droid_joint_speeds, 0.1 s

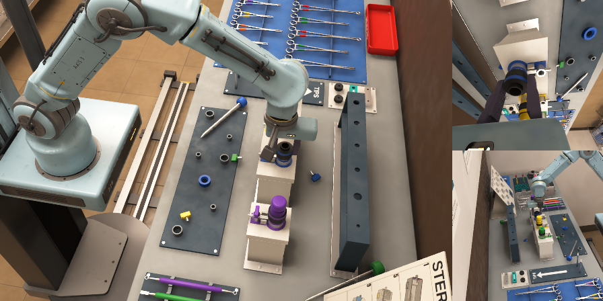R joints 9 33 15 95 -27 61 -100, 591 13 162, 1 0 -100, -100 -6 -1, 35. Torso joints 575. Base. Camera 597 -623 917, -12 62 -77, 98 19 0

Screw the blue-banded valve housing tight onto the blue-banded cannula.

[-0.42, 0.00, -0.53, -0.04, 0.41, -0.05, 1.82, 0.99, 0.002, 0.000, 0.000, 0.00]
